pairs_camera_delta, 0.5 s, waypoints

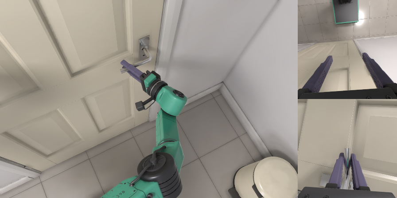R -83 -117 958, -72 -55 43, -13 -50 -86, 17. L -484 129 635, -4 37 93, -89 41 -20, 80. Camera 1863, 4 -37 -93

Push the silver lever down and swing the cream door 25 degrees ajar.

R: position x=+18 y=+12 z=+55 rotation rx=+15.6 ry=+29.0 rz=-10.3 grip=-17 | L: position x=+0 y=-1 z=+1
